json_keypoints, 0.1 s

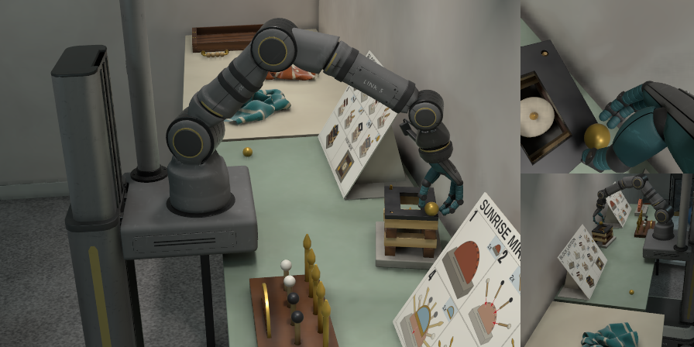R 538 -122 138, -35 -3 -94, 93 4 -35, 37, tips 13 14 105, 18 64 105, 4 64 105. Base. Camera 100 -1430 836, 6 91 -42, 100 -8 -3
{"arm": {"points": [580.2, -118.0, 250.0, 511.6, -123.1, 147.7, 564.6, -120.7, 127.7], "thumb": [12.5, 14.4, 104.5], "index": [17.9, 63.6, 105.1], "middle": [3.6, 63.8, 104.8]}, "base": [0.0, 0.0, 0.000]}

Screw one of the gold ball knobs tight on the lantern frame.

{"arm": {"points": [580.2, -117.7, 248.9, 520.2, -122.4, 143.3, 555.9, -120.8, 129.9], "thumb": [12.6, 25.6, 104.5], "index": [17.9, 53.4, 105.1], "middle": [3.6, 54.2, 104.8]}, "base": [-0.1, 0.0, 0.000]}
